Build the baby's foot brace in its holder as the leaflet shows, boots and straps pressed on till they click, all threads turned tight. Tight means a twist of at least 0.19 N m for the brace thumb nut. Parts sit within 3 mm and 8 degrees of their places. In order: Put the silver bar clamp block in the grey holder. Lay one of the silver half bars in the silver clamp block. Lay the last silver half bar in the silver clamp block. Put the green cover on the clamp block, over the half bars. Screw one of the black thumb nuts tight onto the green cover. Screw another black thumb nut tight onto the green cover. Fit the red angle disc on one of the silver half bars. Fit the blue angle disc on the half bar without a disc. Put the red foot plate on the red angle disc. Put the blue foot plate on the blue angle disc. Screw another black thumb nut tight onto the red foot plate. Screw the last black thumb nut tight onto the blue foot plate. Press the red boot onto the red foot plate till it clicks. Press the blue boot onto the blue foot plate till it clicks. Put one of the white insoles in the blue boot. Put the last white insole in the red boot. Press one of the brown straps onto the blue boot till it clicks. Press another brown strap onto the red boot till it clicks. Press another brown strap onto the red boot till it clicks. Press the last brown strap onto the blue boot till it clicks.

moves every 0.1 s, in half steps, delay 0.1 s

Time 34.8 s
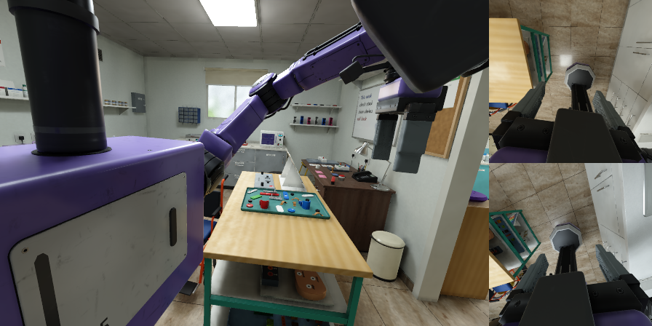C513 R532530248500600500472500404094e466480197 L567516333500600500473500404094e520483399

B577503531
B575502528
B574502527
B573502527
B571502528
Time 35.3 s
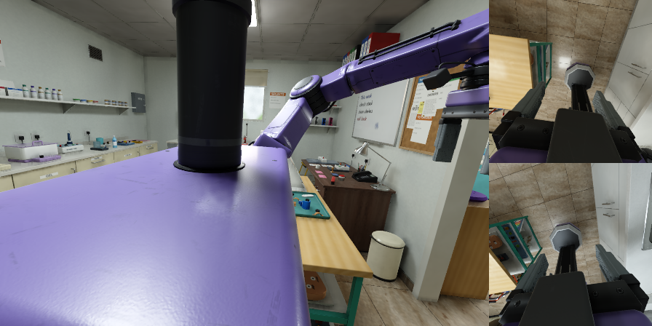C513 R577530250500600500483500401094e517480191 L602516338500600500483500401094e548483398

B569502526
B567502526
B565502525
B562502524
B560502522
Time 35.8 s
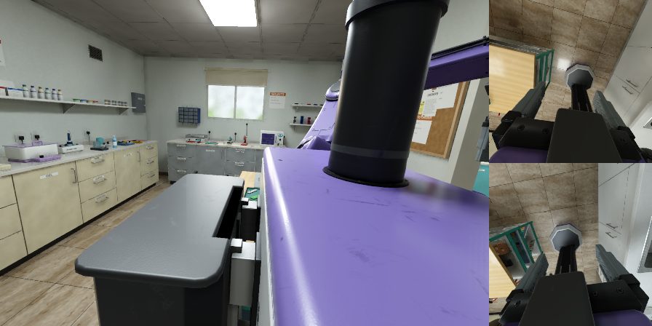C513 R617530255500600500493500400094e563480191 L633516345500600500493500400094e573483400

B558501520
B556501519
B552501519
B549501519
R497498500 L497500500 B546501517
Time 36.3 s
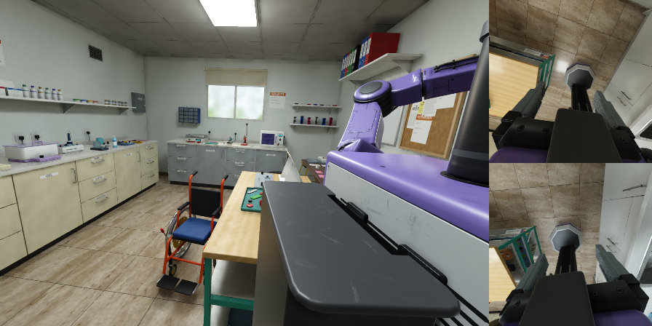C513 R650530262500600500501500400094e601480194 L658516353500600500501500400094e594483403

R496498499 B544501516
B541501514
B537501513
B534500511
B530500510
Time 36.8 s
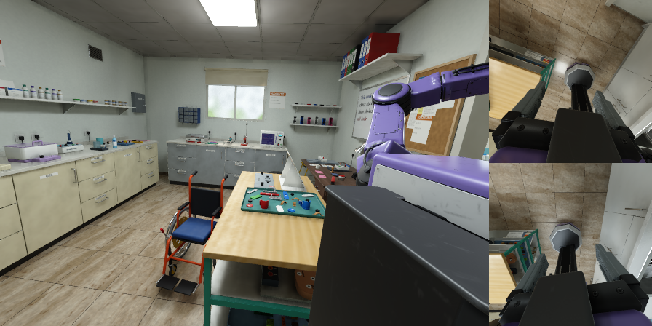C513 R676530270500600500508500400094e633480199 L678516361500600500508500400094e612483407

B527500509
B523500509
L497498500 B520500507
B517500507
B513500506
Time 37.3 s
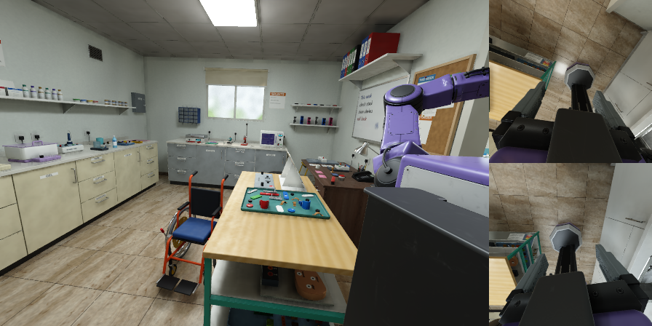C513 R688530274500600500510500401094e645480201 L688516365500600500511500401094e619483409

B509500504
B505500503
hold
hold
hold
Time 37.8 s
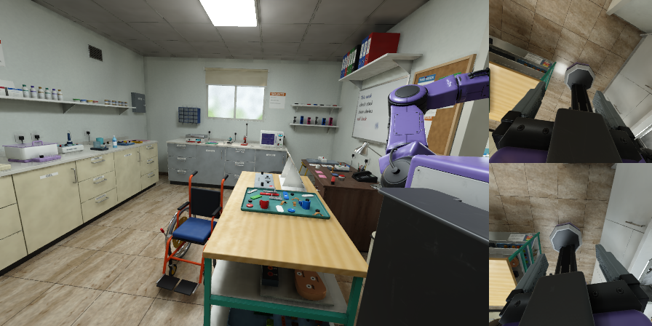C513 R692530275500600500511500401094e651480202 L691516367500600500512500401094e622483410

hold
hold
hold
hold
hold
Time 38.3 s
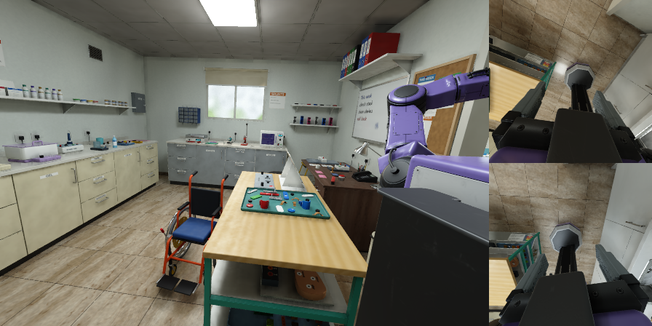C513 R692530275500600500512500401094e651480202 L691516367500600500512500401094e622483410

hold
B503500503
B508500507
B513500511
B518500514
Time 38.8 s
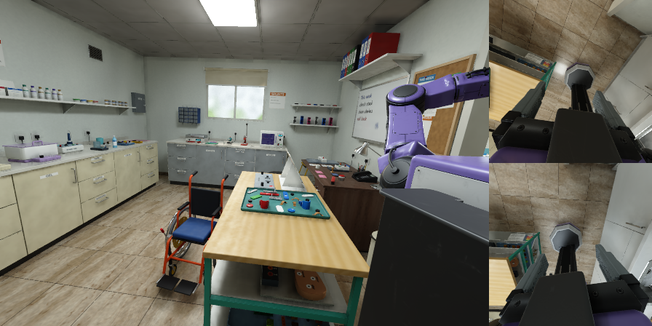C513 R694530277500600500513500401094e653480203 L691516368500600500513500401094e622483410

B524500519
B529501523
B533501528
B537501531
L500500503 B542501534
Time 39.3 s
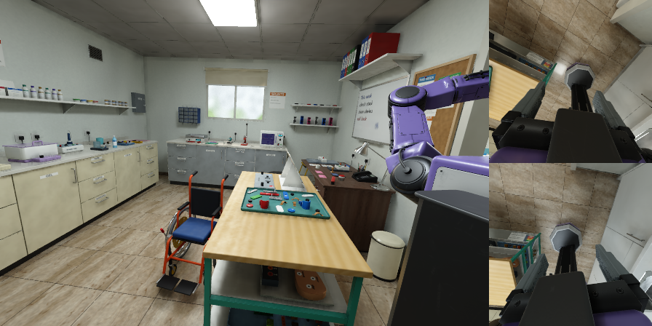C513 R709530288500600500521500402094e673480211 L699516379500600500522500402094e626483415

B547501539
R503502503 B551502544
B554502548
L502502504 B558503550
B562503552
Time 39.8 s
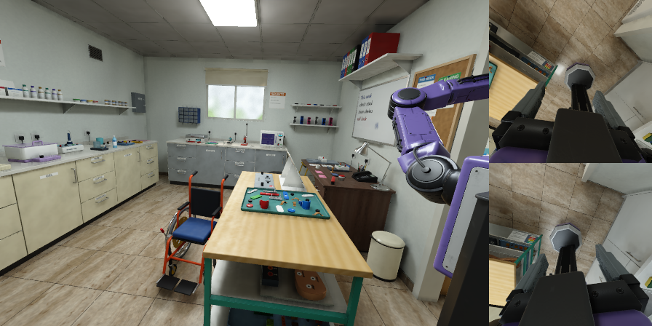C513 R734530312500600500536500407094e709480228 L711516400500600500536500407094e633483424

B565503555
R502500504 B567503557
B570504561
B572504563
B574505563
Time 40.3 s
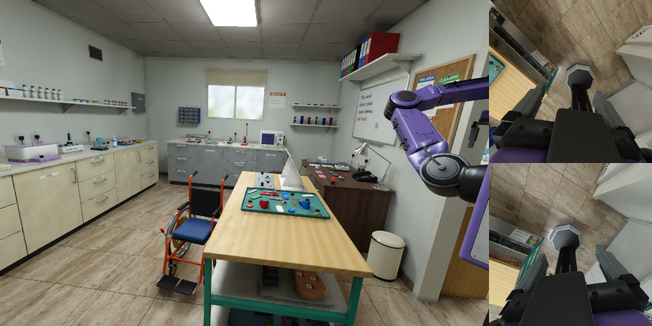C513 R762530349500600500554500416094e753480262 L721516431500600500555500416094e639483437

B576505564
L497500503 B577505565
B578505565
B578505567
B579505567
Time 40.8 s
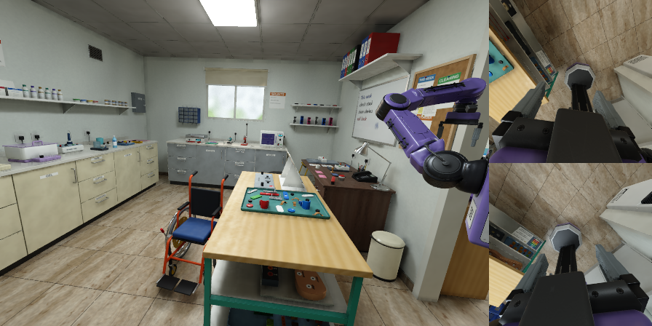C513 R784530398500600500573500431094e795480311 L724516468500600500573500432094e643483454

B579505566
B579505566
B577505566
B576505565
B575505564
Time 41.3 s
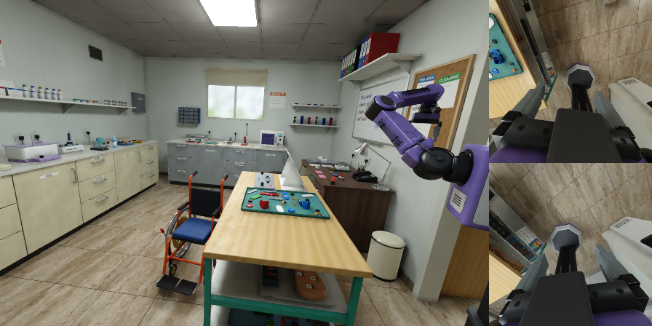C513 R793530452500600500587500451094e825480370 L718516505500600500587500451094e643483473

B573505562
B571505560
B569505557
B566504554
B563504551
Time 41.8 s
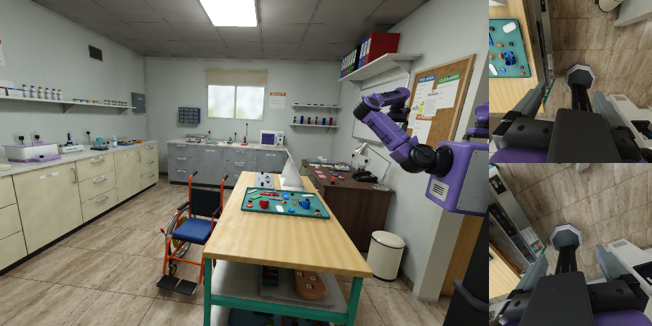C513 R789530503500600500596500472094e839480430 L704516537500600500596500472094e639483489

R498498496 B560503548
B556503545
B552503541
B548502539
B544502534
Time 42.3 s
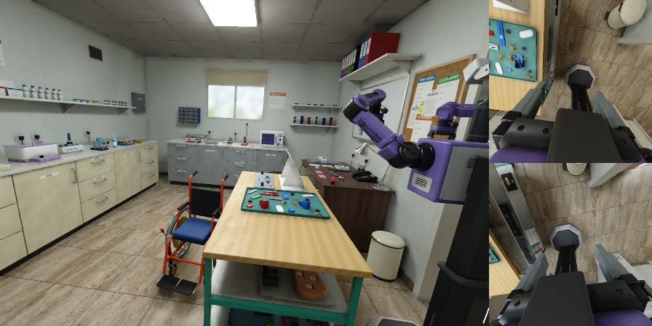C513 R777530544500600500600500491094e840480488 L687516562500600500600500491094e631483503

B540502530
L501498496 B535501526
B530501521
L503498497 B526501517
R502498494 B521501514
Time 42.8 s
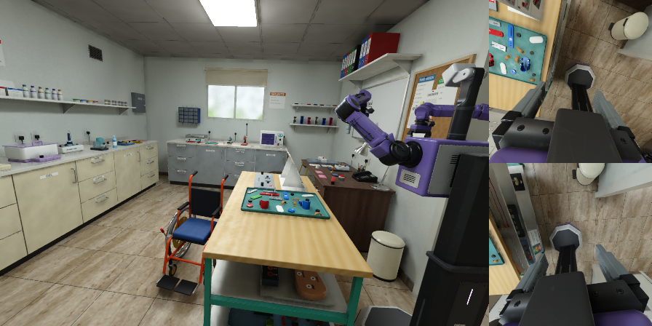C513 R768530564500600500600500501094e836480513 L677516573500600500600500501094e627483509

B516500509
R503500497 B510500506
B505500504
B504500503
R501498496 L501498496 B511500502
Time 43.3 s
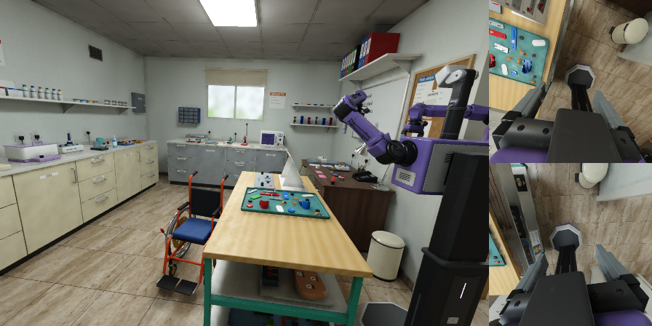C513 R765530571500600500600500503094e835480524 L674516578500600500600500504094e626483513

B523500502
B534500499
B545500496
B554500495
B561499496
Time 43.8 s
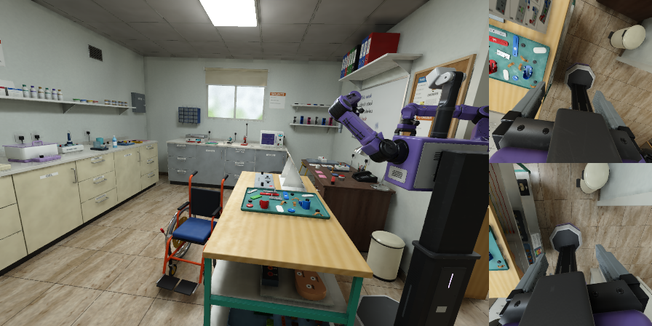C513 R763530587500600500600500504094e833480538 L672516592500600500600500505094e625483524

B565499496
B569499497
B570499499
B570499499
B566499500
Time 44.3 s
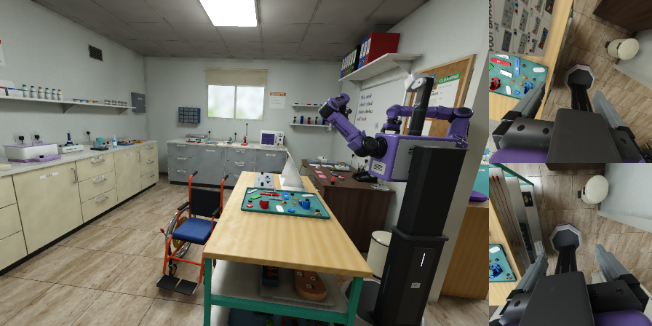C513 R763530621500600500600500504094e832480571 L671516628500600500600500504094e623483559

B561499500
B554499501
B546499501
B535499502
B523499502
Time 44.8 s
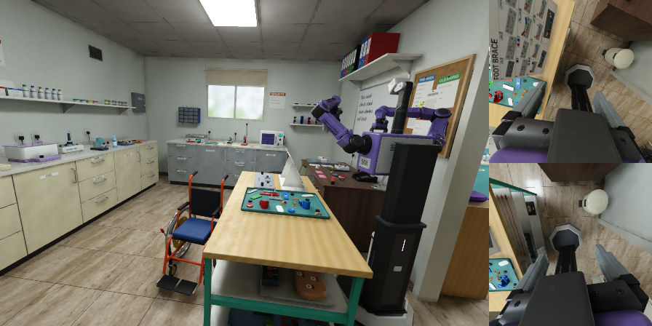C513 R762530650500600500600500503094e831480601 L671516657500600500600500504094e622483589

B512499502
hold
hold
hold
hold
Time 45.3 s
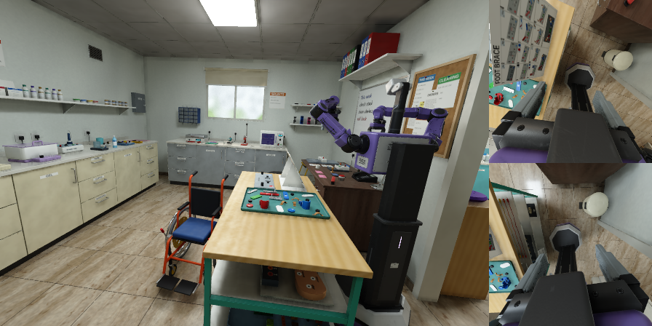C513 R761530654500600500600500504094e831480608 L670516660500600500600500504094e622483595

hold
hold
hold
hold
hold
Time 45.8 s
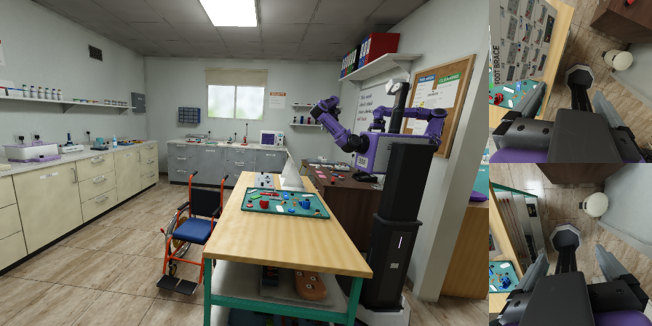C513 R761530654500600500600500504094e831480608 L670516661500600500600500504094e622483595

hold
hold
R507496498500514500500 B500500500
R513490490500530500500
R524482484500552500500
